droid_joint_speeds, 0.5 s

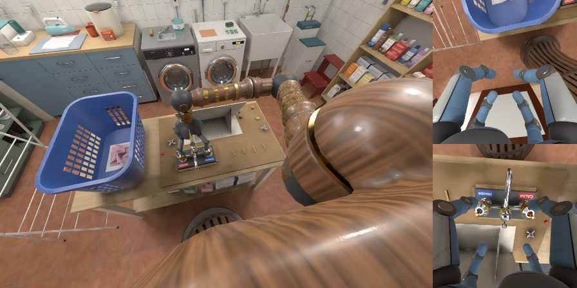R joints 45 75 -98 124 72 -92 46, 530 -114 999, 1 0 -100, 83 55 1, 149, tips 0 -88 179, 80 0 179, 0 81 179, -81 0 179. L joints 102 100 -66 132 114 -100 144, 385 479 1307, 0 0 -100, 34 -94 0, 60, tips 0 40 178, 40 0 178, 0 -40 179, -40 0 178. Torso joints 428. Base. Head -28 58. Camera 96 -30 1658, 46 -25 -85, -47 -88 0

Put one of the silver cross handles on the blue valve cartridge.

[0.43, 0.01, -0.13, 0.13, -0.07, 0.06, -0.09, 0.42, 0.000, 0.028, 0.000, -0.035, 0.000, 0.000, 0.000, -0.037, 0.000, 0.036, 0.000, 0.000, 0.00, 0.00, 0.00, 0.00, 0.00, 0.00, 0.00, 0.69, 0.000, 0.000, 0.000, 0.000, 0.000, 0.000, 0.000, 0.000, 0.000, 0.000, 0.000, 0.000, -0.001, 0.000, 0.000, 0.000, 0.00, 0.00]
